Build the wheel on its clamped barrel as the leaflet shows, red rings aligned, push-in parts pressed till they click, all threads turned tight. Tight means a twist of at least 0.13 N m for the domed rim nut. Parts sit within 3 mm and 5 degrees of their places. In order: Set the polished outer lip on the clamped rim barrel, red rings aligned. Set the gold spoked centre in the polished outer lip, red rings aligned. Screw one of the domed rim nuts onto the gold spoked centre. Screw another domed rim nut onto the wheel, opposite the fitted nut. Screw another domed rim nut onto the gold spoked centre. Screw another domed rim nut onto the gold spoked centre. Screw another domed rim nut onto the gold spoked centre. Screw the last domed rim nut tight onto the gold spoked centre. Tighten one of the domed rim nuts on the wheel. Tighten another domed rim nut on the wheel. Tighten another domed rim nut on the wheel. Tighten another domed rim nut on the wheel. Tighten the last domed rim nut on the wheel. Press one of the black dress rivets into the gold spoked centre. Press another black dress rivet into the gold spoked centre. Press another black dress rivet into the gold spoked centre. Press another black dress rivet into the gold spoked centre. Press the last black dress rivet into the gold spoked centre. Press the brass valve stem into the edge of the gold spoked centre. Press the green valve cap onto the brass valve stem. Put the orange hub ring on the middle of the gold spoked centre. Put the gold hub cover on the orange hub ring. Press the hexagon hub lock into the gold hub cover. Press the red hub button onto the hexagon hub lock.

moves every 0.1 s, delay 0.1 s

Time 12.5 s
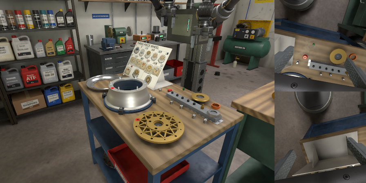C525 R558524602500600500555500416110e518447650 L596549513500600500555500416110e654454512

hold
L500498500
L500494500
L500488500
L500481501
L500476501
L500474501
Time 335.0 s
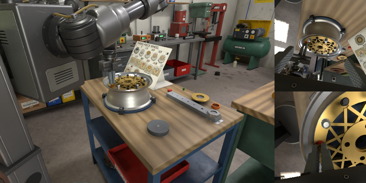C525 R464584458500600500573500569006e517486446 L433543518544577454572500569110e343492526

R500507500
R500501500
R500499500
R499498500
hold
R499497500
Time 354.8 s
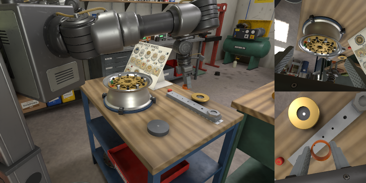C525 R565588458525597502506501400042e551499400 L433543518544577454572500569110e343492526

R445482509e484470524
R445482509e482472526
R445483510e478471529
R444487509e477476531
R443490510e475481533
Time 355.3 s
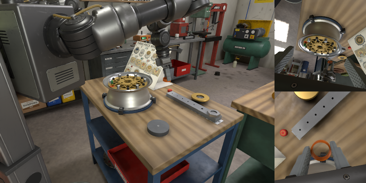C525 R538579463525597502506500400042e544485412 L433543518544577454572500569110e343492526

R443493510e474486534
R442496510e467482537
R443498510e464483537
R443501510e463490537
R445504510
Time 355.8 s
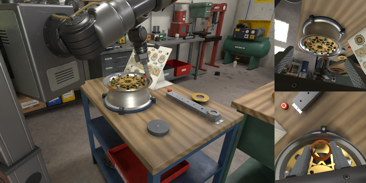C525 R510575468525597501506500400042e529476429 L433543518544577454572500569110e343492526

R450507508
R460511506
R471513505
R484513503
R493510501
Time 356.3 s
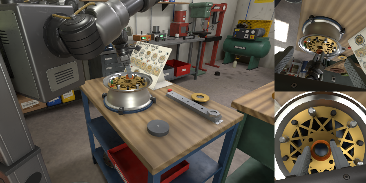C525 R488579471524597501506500400042e514478444 L433543519544577454572500569110e343492526

R499506500
hold
hold
hold
R500502500
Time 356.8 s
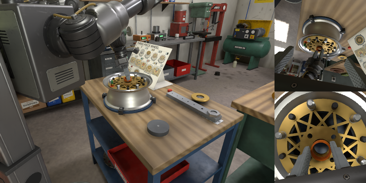C525 R486582472524597501506500400042e513480446 L433543518544577454572500569110e343492526

R500504500500498501500
R500506500500485501500
R500505501500469500500e507500495
R499504502500453500500e511498491
R498502502500444500500e518499486
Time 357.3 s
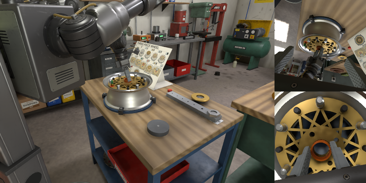C525 R486584472522597508533500406042e515481446 L433543519544577454572500569110e343492526

R497502502500440500500
R496502501500438501500
R496501500499438500500e531509474
R496500499499438500500e529509473
R496500499500438500500e527509473
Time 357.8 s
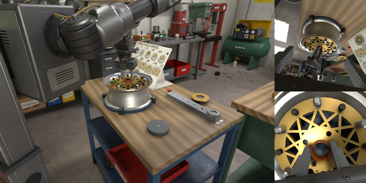C525 R485584473505597523598500479042e527483436 L434543519544577454572500569110e343492526

R497500499500446500500
R499500499500485500500
R502500500500527500500
R503500500499554500500e478490522
R503500500499562500500
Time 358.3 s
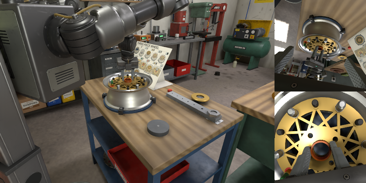C525 R485584473498597524600500506042e533486430 L433543518544577454572500569110e343492526

R502500499500562500500
R502500499501562500500e470491525
R501500498500556500500
R501500497500551501500
R500501498500541500500
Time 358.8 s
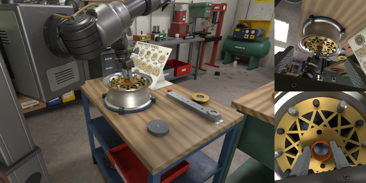C525 R486584473518597515565500424042e518481443 L433543518544577454572500569110e343492526

R500502498501535501500
R500503498501527500500
R500503499500521501500
R499504499500515500500e496502504
R499504499500510500500e497501503
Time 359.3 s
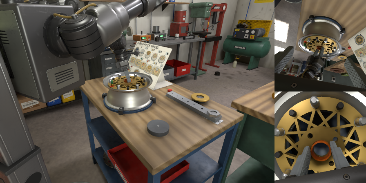C525 R487585472523597504516500401042e514483447 L433543518544577454572500569110e343492526

R499502499500505500500e499499501
R499501500
R499501500500501501500
hold
hold
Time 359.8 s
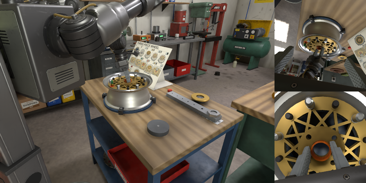C525 R487585472524597501505500400042e513483447 L433543518544577454572500569110e343492526

R499501500500499500510
R499500500
hold
hold
hold
hold
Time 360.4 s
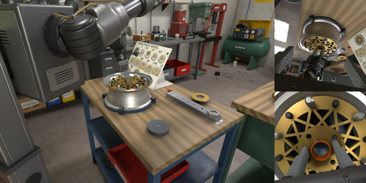C525 R486585472524597501506500400052e513483447 L433543519544577454572500569110e343492526

hold
hold
R500499500
R500498500
R500495500
R501491499
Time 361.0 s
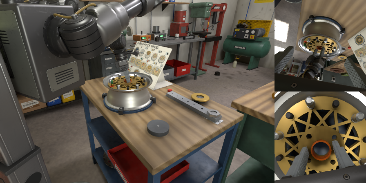C525 R486585472524597501506500400052e513482447 L433543519544577454572500569110e343492526

R505485499
R512481499500501501500
R523481499500502501540
R536486499500503501540
R546492499500503501540
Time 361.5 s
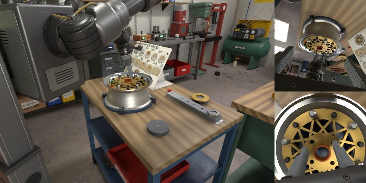C525 R492577472523597501504500400054e517478442 L433543519544577454572500569110e343492526

R554498499500503502540e531501469
R557502498500504502534
R558502498500504501500
R557503498500504501500
R557503499500504501500
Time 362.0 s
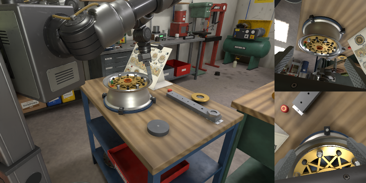C525 R519577471520598499498500400110e532479427 L433543518544577454572500569110e343492526

R557507499501504501500e518509478
R556510499501504501500e515510483
R555514499501504501500e515519487
R553518499500504502500e515527490
R552523498500504501500
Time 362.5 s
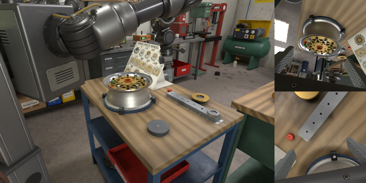C525 R547581470517599498491500400110e541484417 L433543518544577454572500569110e343492526

R552525499501504501500e510531497
R552525500501504501500e507531500
R552525499501504501500e504534506
R551525500501504501500e499534512
R550527499500504501500e494537520
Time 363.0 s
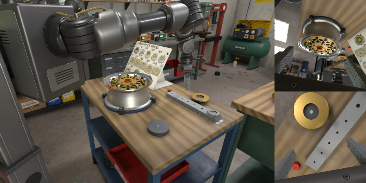C525 R570592470514599498485500401110e545500417 L433543518544577454572500569110e343492526

R544526500500503501500e486537527
R535525500500502500500e483538530
R524519502501502500500e482532526
R513514501e486524518
R505508502e492513510
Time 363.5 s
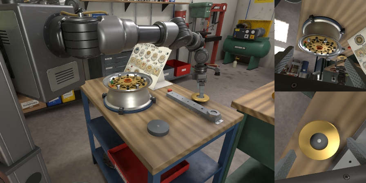C525 R591605469511599497480500402110e539517429 L433543519544577454572500569110e343492526

R501504501e497506504
hold
hold
hold
hold
R500505500
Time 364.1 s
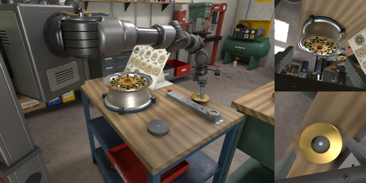C525 R592606469512599498480500402110e537521431 L433543518544577454572500569110e343492526

R500511500
R500515500
R500513500
R500508500
hold
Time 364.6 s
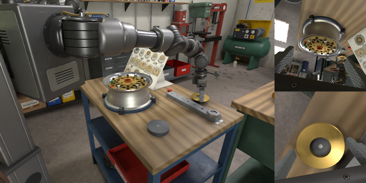C525 R592612469511599498480500402110e535525433 L433543519544577454572500569110e343492526

hold
R500500499500500500460
R500500500500500500460
R500500500500500500460
R500500500500500500460
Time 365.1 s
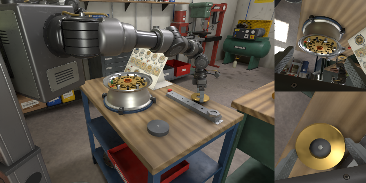C525 R592612469512599498480500402103e535526433 L433543518544577454572500569110e343492526

R500500500500500500490
R500500500500500500490
R499500500500500500490
hold
hold
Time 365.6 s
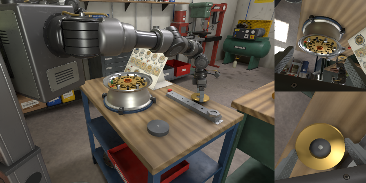C525 R592612469512599498480500402099e535526433 L433543518544577454572500569110e343492526

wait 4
R500494500
R498488500
R492479500
R483473499
R470467500
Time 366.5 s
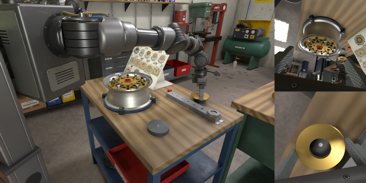C525 R591608469512599497480500402099e537521430 L433543519544577454572500569110e343492526

R460467500
R452469501
R449472502e508471480
R447473502e502469489
R446474501e498467494
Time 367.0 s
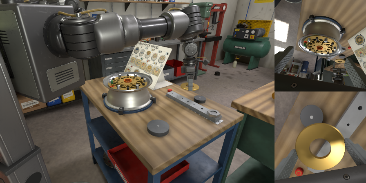C525 R574594469513599498480501402099e546505416 L433543518544577454572500569110e343492526

R446475500e495470499
R446475500e492470503
R445478500e490475507
R444481501e488476510
R442488501e485479515
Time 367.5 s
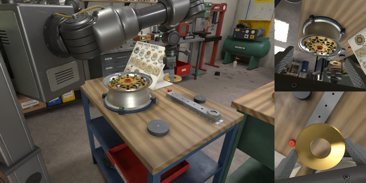C525 R546581470513599498480501402099e544490415 L433543518544577454572500569110e343492526

R442492501e484484519
R441496501e483490522
R441498501e481492525
R440500501e475487528
R441501501e471487530
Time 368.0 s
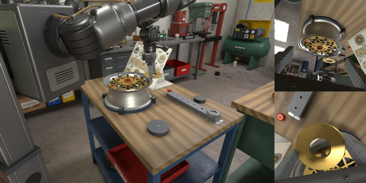C525 R518577471512599498480501402099e536483424 L433543518544577454572500569110e343492526

R442502501e471492530
R445504501e472499530
R454507501
R465510500
R480511500
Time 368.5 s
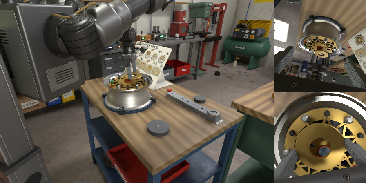C525 R490578472512599498480500402099e523480438 L433543519544577454572500569110e343492526

R490509500500499500500
R497505500
hold
hold
hold
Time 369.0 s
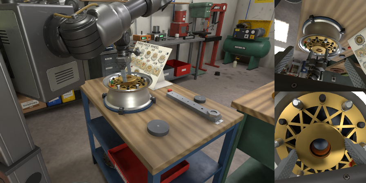C525 R485582472512599498481500402099e519483443 L433543518544577454572500569110e343492526

R500501500
R501503500500498500500
R500505499500485500500
R500505499500469500500
R500503499500454500500e502497496
R500501500500445500500
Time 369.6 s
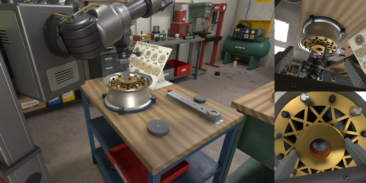C525 R485584472512599501508500400099e520484443 L433543519544577454572500569110e343492526

R500499500501440500500
R499499500501439500500e512497488
R499500499500439500500
R500500499500439500500
R501500499500439500500
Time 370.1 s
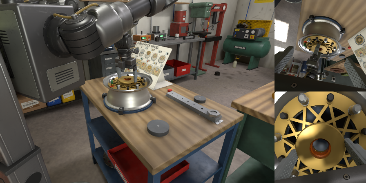C525 R485584472506599511589500455099e524482438 L433543518544577454572500569110e343492526

R501499500500446500500e512501487
R501499500500485500500
R500499501500529500500
R499499501500555500500e486497513
R499499501500560499500
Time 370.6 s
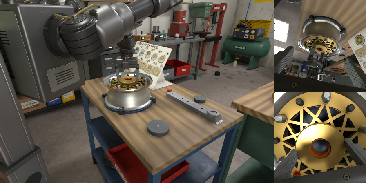C525 R485584472502599512598501479099e528483434 L433543518544577454572500569110e343492526

R500499501500561499500
R499500500500560500500
R499500499500555500500e489500511
R500501499500549500500
R500502499500541500500
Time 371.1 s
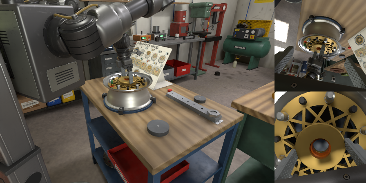C525 R485584472511599505543500410099e521483441 L433543519544577454572500569110e343492526

R500504499500534500500
R500503499500527500500
R500503500500520500500e498502503
R500502500500514500500
R500502500500509500500
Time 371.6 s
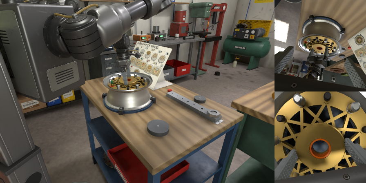C525 R485586472512599499489500401099e520486444 L433543519544577454572500569110e343492526

R500502499500505500500
R500501500
R500500500
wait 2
R500501500500500500511
R500500500
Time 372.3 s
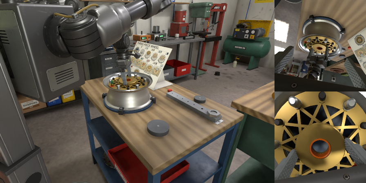C525 R485586472512599498480500402099e519486444 L433543518544577454572500569110e343492526

hold
hold
hold
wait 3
R500499500
R500498500
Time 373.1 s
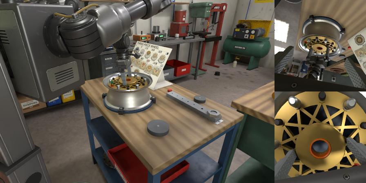C525 R485586472512599498480500402110e519486444 L433543518544577454572500569110e343492526

R500495500
R500490499
R504485497
R510481495500501500500
R521481491500502501460
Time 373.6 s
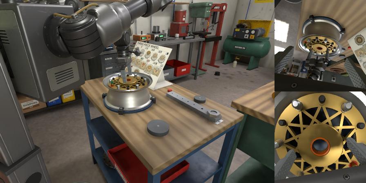C525 R485582472512599498480500402110e520483443 L433543519544577454572500569110e343492526

R532485485
R543492480500503502500e532494462
R550498477500503502500
R552501477501504502500
R552503476501504501500
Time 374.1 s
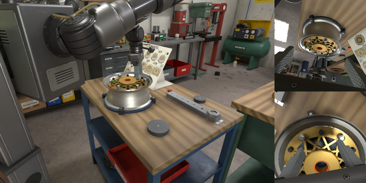C525 R504576463510600497476500403070e532479427 L433543518544577454572500569110e343492526

R552503476500504501500
R552503476500503501500e524507454
R552505476500503501500e521508455
R552508476501504501500e518511458
R551511477500504501500
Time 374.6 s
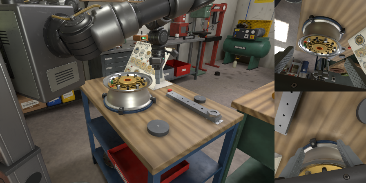C525 R530578451507600498470500405070e546484404 L433543518544577454572500569110e343492526

R551514477500504501500
R550517477500503501500
R549518478501504501500
R549519478501504501500
R549519478501504501500
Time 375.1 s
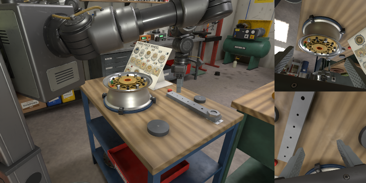C525 R555586440504600498464500407070e553492387 L433543518544577454572500569110e343492526

R549519478501503501500e505519482
R549520478501503501500e505524484
R549520478501504501500
R548520479501504501500
R543519482501503500500e502519500
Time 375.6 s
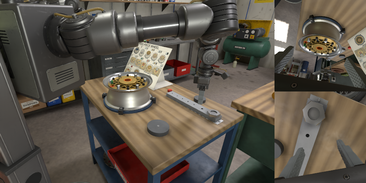C525 R579596429501600499458500409070e555502378 L433543518544577454572500569110e343492526

R534519485500502500500
R523517490500502500500
R513513495e501512503
R505507498
hold
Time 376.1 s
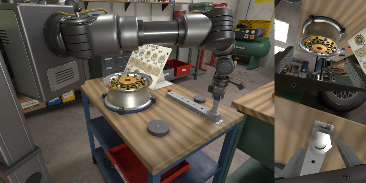C525 R592604423500600500455500410070e556510380 L433543519544577454572500569110e343492526

R500500500
hold
hold
R499505501
R499510500
R499514500
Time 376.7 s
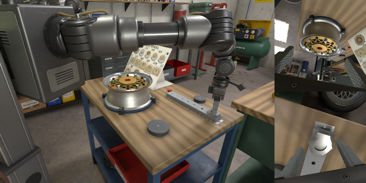C525 R593605423500600500455500410070e556511380 L433543518544577454572500569110e343493526

R500513500
R500509500
hold
hold
R499499500500500500460
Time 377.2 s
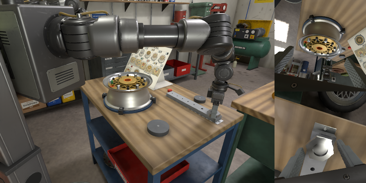C525 R592610423500600500456500410070e556514381 L433543518544577454572500569110e343493526

R500500500500500500460
R500500500500500500460
R500500500500500500460
R500499500500500500490
R500499500500500500490
R499500500500500500490
R499500500
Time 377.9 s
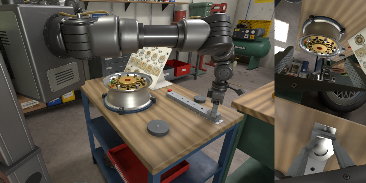C525 R592610423500600500456500410053e556514381 L433543518544577454572500569110e343493526

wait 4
R500493500
R500486500
R497475502
R491468503
R481464508
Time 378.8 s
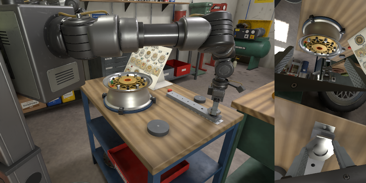C525 R592605423500600500455500410053e556511380 L433543518544577454572500569110e343493526

R471466512
R460471518
R453477521e499487499
R449480524e498482506
R448480524e497480512
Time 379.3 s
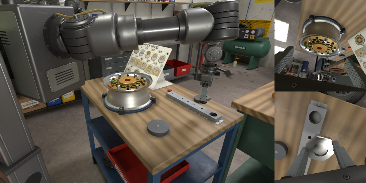C525 R579591429501600500455500410053e556504376 L433543518544577454572500569110e343492526

R447480524e496478516
R447480523e496480517
R448480524e495481522
R448481523e492477526
R447481524e490476530
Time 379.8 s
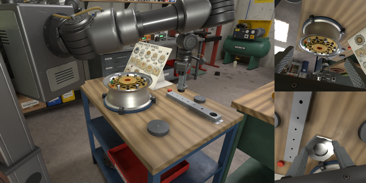C525 R552580441501600500455500410053e554495383 L433543518544577454572500569110e343492526

R447482524e488478533
R446485525e488484535
R446489524e486486537
R445492524e483488541
R445495524e480489543
